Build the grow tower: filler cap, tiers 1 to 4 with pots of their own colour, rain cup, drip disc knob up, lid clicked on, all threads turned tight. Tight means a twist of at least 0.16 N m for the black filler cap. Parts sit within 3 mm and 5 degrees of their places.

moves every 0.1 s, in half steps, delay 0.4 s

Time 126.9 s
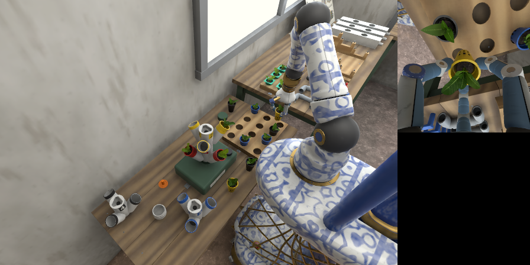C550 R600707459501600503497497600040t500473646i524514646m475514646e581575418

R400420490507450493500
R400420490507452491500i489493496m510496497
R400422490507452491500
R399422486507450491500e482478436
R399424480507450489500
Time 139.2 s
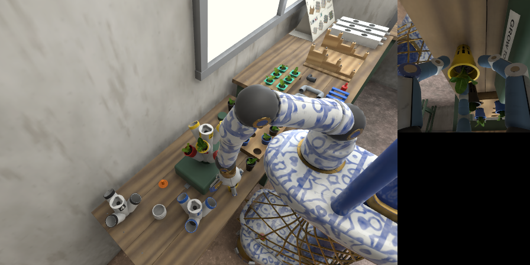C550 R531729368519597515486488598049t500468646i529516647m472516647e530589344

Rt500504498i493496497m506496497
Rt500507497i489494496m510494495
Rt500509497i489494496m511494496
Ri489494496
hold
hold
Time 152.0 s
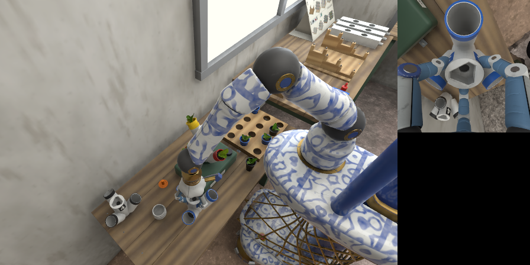C550 R490695340499600500466500406048t500468646i529517646m474515646e541570353

R492394560500536498500
R491404573502538500500
R490410581502538500500
R489416589500538498500
R489420591500536500500
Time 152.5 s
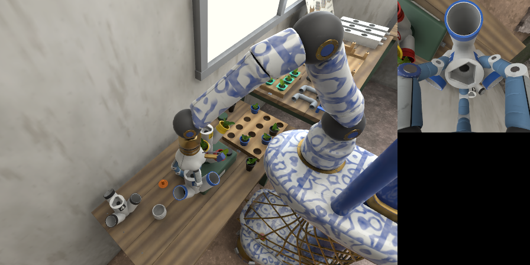C550 R490664347500600500436499423048t500468646i529517646m474516646e557556357

R495430592500534500500
R501444589500532500500
R511474569500526500500i473482486m525485487e505498509
R518500546502518500500
R514506519
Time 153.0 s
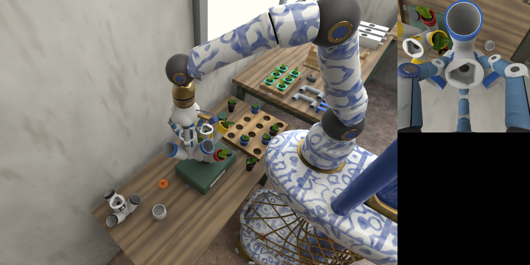C550 R487640370500600500414500449048t500468646i529517646m474516646e565551363

R505502507t500523491i472481485m526485486
Ri471481485m527484486
Rt500524490i470480484m528483485
R502498502t500525489i469480483m529483484
R515500515500502500500
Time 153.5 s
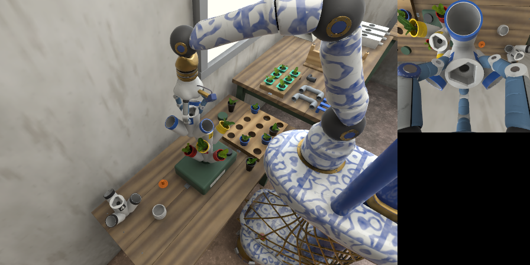C550 R490633385499600500405499468048t500468646i529517646m474515646e567550366

R529502533
R543504550500502500500
R549506559500502500500
R543516550
R533526535500502500500
R518536520
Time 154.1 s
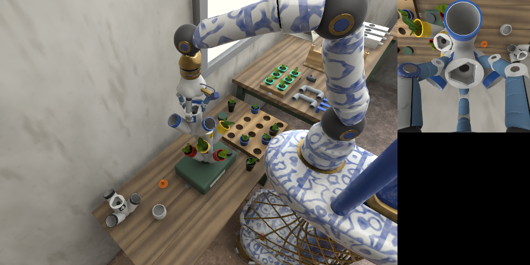C550 R494634390499600500405500469048t500468646i529516646m474515646e571549368

R507540509
R502534502
R500524498
R500518498
R500516500
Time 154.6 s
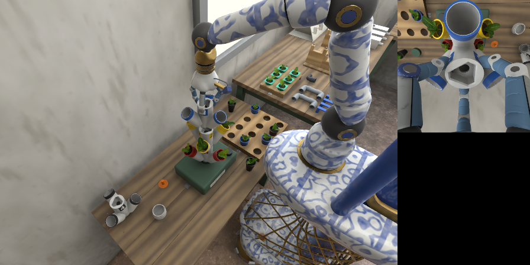C550 R503640400499600500404499470048t500468646i529516646m474515646e573548370

R500514500
R500512500
R500506500
hold
hold
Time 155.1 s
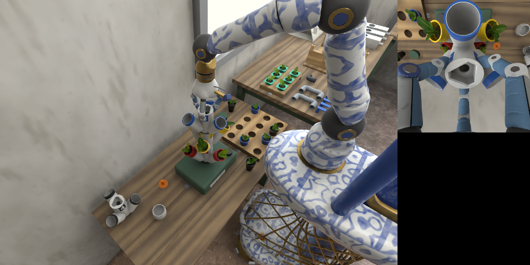C550 R503647400499600500404499470048t500468646i529516646m474515646e571549371

Rt500513496i483489494m515490494
R500500500t500499500i499500500m501500500
Ri501500500m499500500
Rt500499500i501501500m499501500
Rt500499500i501501500m499501500
Rt500498500i502501500m498501500
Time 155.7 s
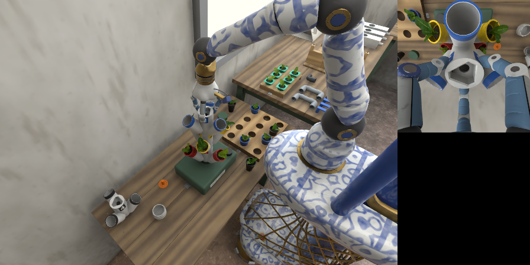C550 R503649400499600500404499470049t500467646i530517647m474516646e570549371

Rt500493500i506504500m492505500
Rt500492500i505503500m492504500
Rt500496500i503502500
hold
hold
hold
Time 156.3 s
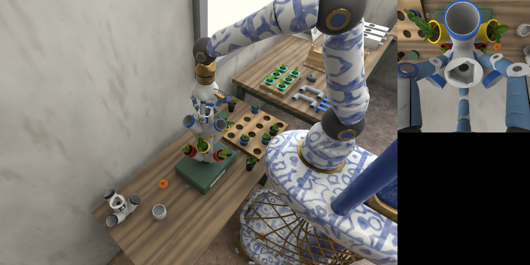C550 R503649400499600500404499470058t500462646i533519647m470518646e570549371

R502480500
R504462502
R511456513500502500500t500503500i495497500m505497500
R520462526500506500500t500501500i499500500m501500500
R541472550498512500500
R563484574498520500500i502501500
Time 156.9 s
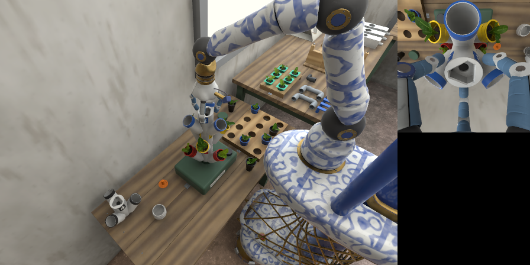C550 R503648400499600500404499470067t500458646i536521647m464521646e571549371

R576494590500522500500
R579504594500524498500
R579518594500524498500
R577534592500524498500
R574548588500524498500
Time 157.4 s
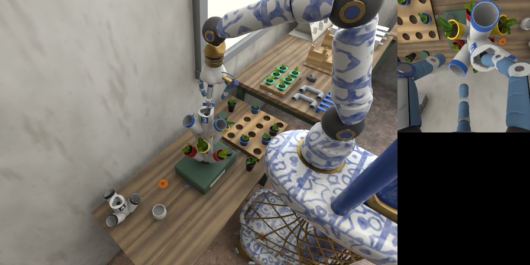C550 R512639411499600499402499479065t500459646i535520647m465520646e578546372

R570558583502524498500
R567568579502524500500e468520541
R565578575502524500500e463526549
R561584572502524498500
R558586570502524498500
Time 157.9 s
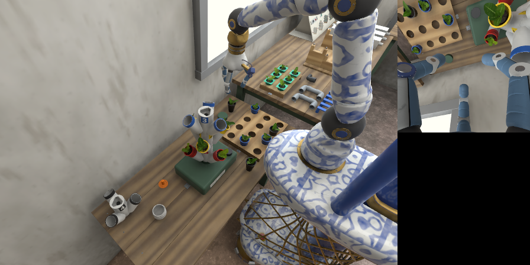C550 R534646436499600499400499502065t500459646i535520647m465521646e579547379

R556588568502524500500
R558590568502524500500
R556590568502524500500
R556590570502524500500
R556590570502524500500
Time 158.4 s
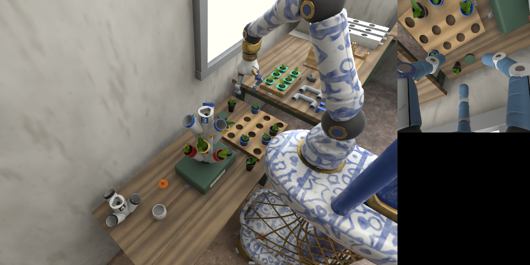C550 R551667456500600499403500524065t500459646i535520647m465521646e571555395

R556590566502524500500
R550590561502524500500
R543588554502522500500
R527576535502518500500
R509558515502512500500e497546526
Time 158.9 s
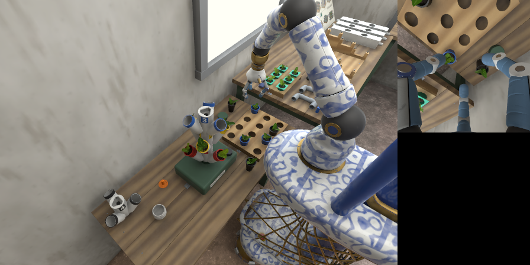C550 R567692475500600499411500546065t500459646i535520647m465521646e569571417

R500530504502506500500e493524509
hold
hold
hold
hold
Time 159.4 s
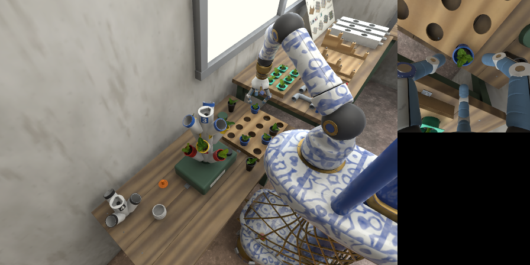C550 R577713486500600499421501561065t500459646i535520647m465521646e571590432

hold
R502518502
R504538504t500502500i498499500m502499500
R504548504i496498500m503498500
R502550502t500506499i492495498m508495498
R500544500t500501500i499499500m501499500
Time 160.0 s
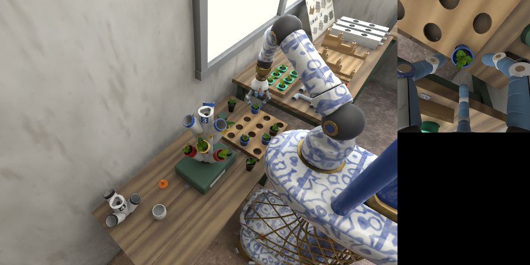C550 R577714486500600500421500561065t500459646i535520647m465521646e571590432

R500536498
R500520500i503502501
hold
hold
Rt500502500i498499500m502499500
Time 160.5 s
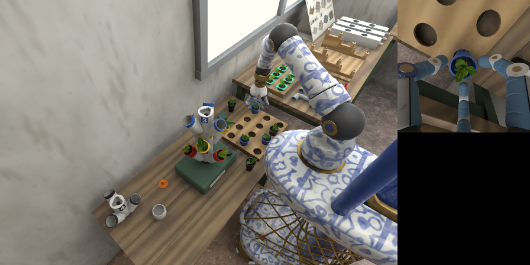C550 R578726487500600500421501562055t500463646i530517646m470518645e571599436

Rt500504500i496498500m504498500
Ri496498500
Rt500504500i496498500m504498500
Rt500504500i496498500m503498500
Rt500504500i496498500m503498500
Rt500504500i496498500m503498500
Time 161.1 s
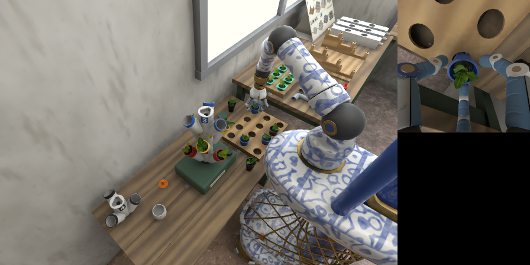C550 R578728487500600500421500561054t500465646i530517647m470518646e572601437

Rt500504500i496498500m503498500
Rt500499500i499499500m501499500
Rt500502499i496497498m503498499
Rt500506498i492495497m508495497
Rt500509497i489494496m511494496
hold
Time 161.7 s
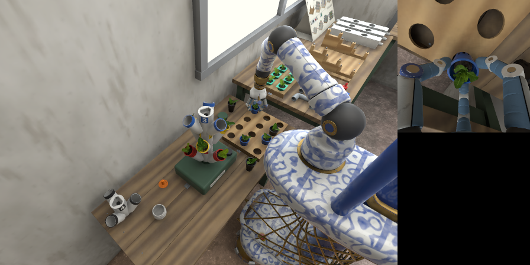C550 R578728487500600500421500561043t500471646i525515647m474515646e572601437

hold
R500478500
R500454498
R496438496500498502500
R489428491498496502500
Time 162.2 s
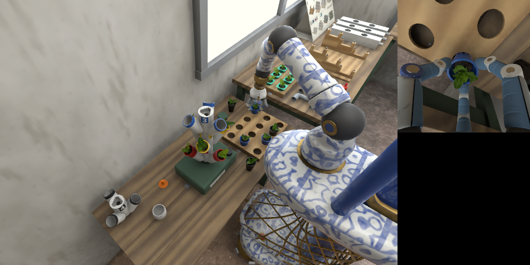C550 R578728487500600500421500561040t500471646i524514646m476514646e572601437

R474418479494488501500e483444464
R459412466490480501500
R444412452488474503500
R435410445486472503500
R431412441485472505500
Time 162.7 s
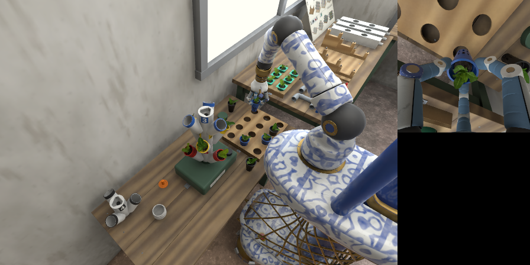C550 R576714485499600499420500559040t500471646i524514646m476514646e572591433

R429412441485472505500
R431412443485472507500
R429412441485472507500
R429410441487472509500
R431412441487474509500i491494497m509493497
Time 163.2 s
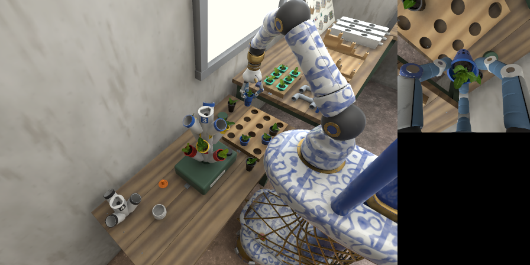C550 R560690471497599488408502538040t500471646i524514646m476514646e568575420

R429412441485474509500
R429412443485472509500
R429410443487472511500
R429412441487474513500
R429412441487474513500e494490475
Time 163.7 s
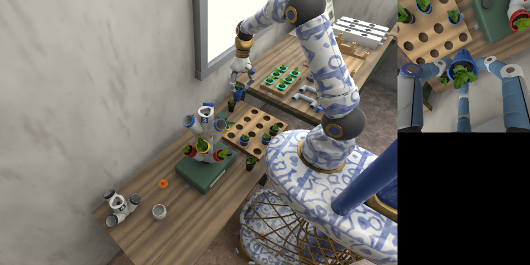C550 R541666455495597476401498514040t500471646i524514646m475514646e569563407

R429412441487474513500
R429416441487474513500
R435428445489476513500
R452464457491482511500
R471500471493488509500
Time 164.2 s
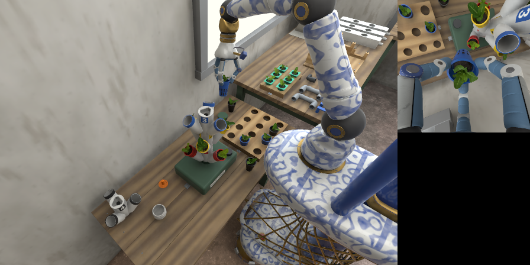C550 R522641439493593464401488490040t500471646i524514646m475514646e569557398

R487512487495494506500
hold
Ri492493496m509494496
hold
R500502498
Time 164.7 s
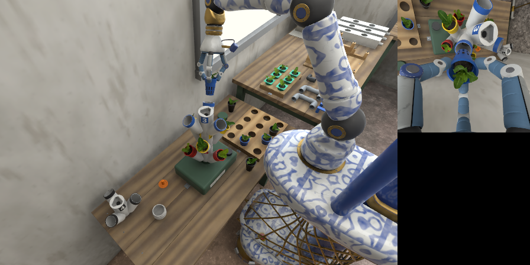C550 R509631428491589456406478474040t500471646i524514646m475514646e567557396

R499518492
R498536484
R496548480502500502500
R496548478
R498540480
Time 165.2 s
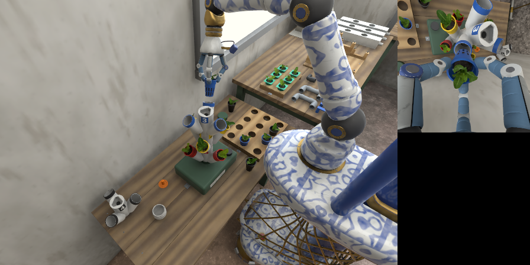C550 R509632427491589456406478474040t500471646i524513646m476514646e567557396

R498532484
R497526488
R499520490498500500500
R501514494492500501500
R500510498488500503500
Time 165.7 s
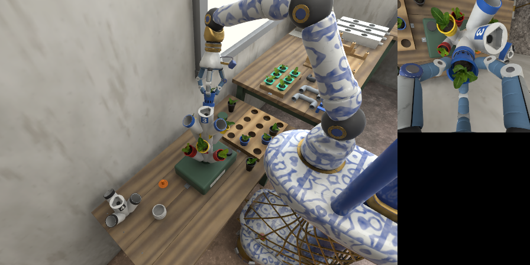C550 R508644422490589456406477474040t500471646i524513646m476514646e566557395

hold
R500502500496500502500
R500500498
hold
Rt500506499i493496498m506495498
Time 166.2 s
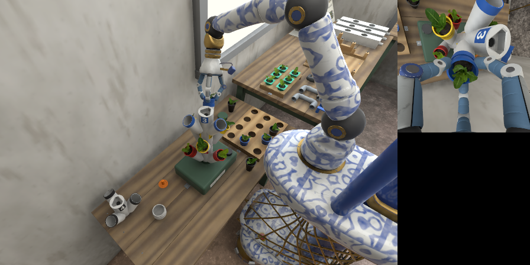C550 R507648420489587451407474476040t500471646i524513646m476514646e565559397

Rt500502499i498499499m502498499
Rt500499500i501500500m499500500
Ri501501500m499501500
Rt500499500i502501500m499501500
Rt500498500i502501500m498501500
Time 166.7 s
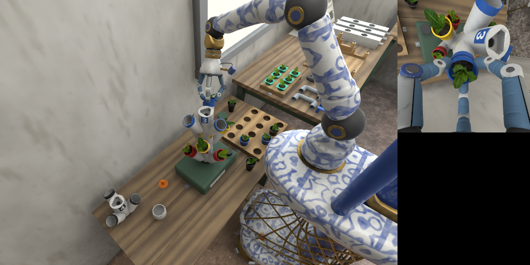C550 R507648420488586450407474476041t500470646i524513646m476513646e565559398

Rt500496500i503502500m497502500
Ri504502500m496502500
Ri504503500m497502500
hold
Rm499501500
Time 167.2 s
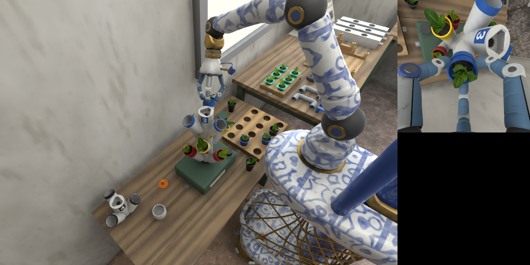C550 R507648420488586450407474476048t500467646i527515646m473515646e565559398

Rm499501500
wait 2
R501484510
R504468520500500498500t500499500
R508460525
R509462527t500497500i503502500m497502500
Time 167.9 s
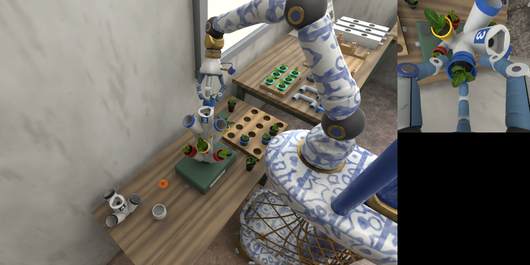C550 R507648420488586450407474476055t500465646i531518646m469518646e565559398

R517466532502498502500t500495500i504503500m495503500
R531476537504496502500
R558500546508494503500m498501500
R583524552512490503500
R599536556514488503500i501500500
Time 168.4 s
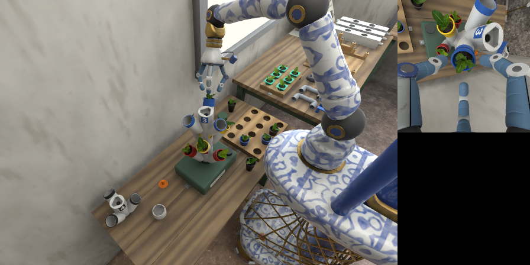C550 R510639427489586451407474475061t500461646i533519646m467519646e567559399

R605540558514486501500e525492506
R605542560514486501500
R603542560516486502500
R607542559516486502500
R607542559514486501500
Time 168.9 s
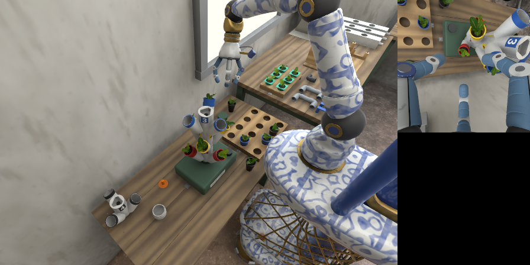C550 R529644439490590458410474466065t500459646i535520646m465520646e573557400

R605542560514486499500
R605542560516486500500
R605540558516486500500
R605540558514486499500
R603542560514486499500
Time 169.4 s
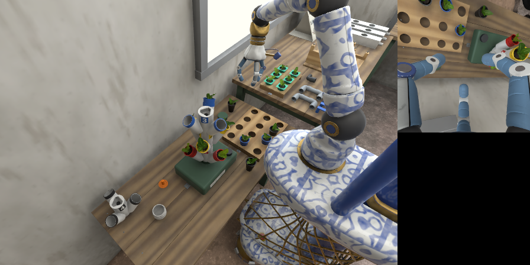C550 R558655455492595469416477451066t500459646i535520646m465520646e581557405

R595540555514486499500e523520532
R574530543512490499500
R549520529508494499500
R525510514
R508502505
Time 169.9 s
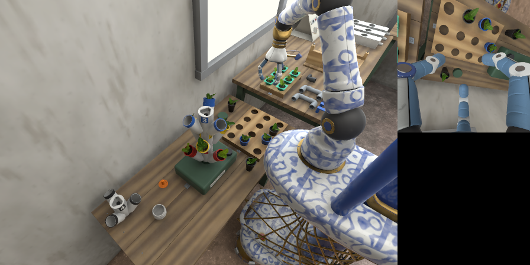C550 R586667471495598480423484438066t500459646i535520646m465520646e589561415

R500500500502500498500
hold
hold
hold
B500505500
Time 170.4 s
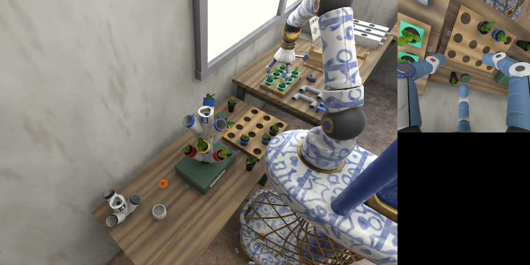C550 R596671477497599484426487434066t500459646i535520646m465520646e592564419

B500513500
B500523500
B500532500
B500539499
B500545499
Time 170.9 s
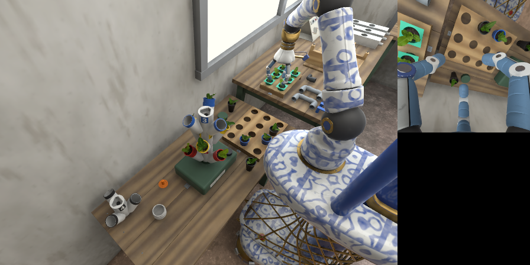C550 R595671475497599485426488434066t500459646i535520646m465520646e590563417

B500550499
B500553499
B501554499
B501552500
B500550500
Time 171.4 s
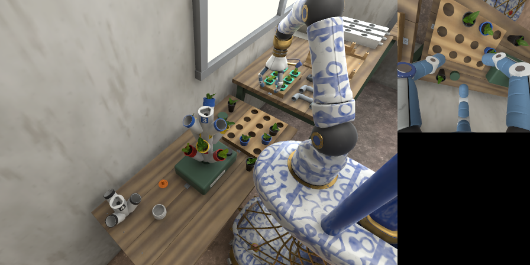C550 R582671461497599485426488434066t500459646i535520646m465520646e580563405

B500546500
B500540499
B500533499
R502500502 B500525500
B500516500
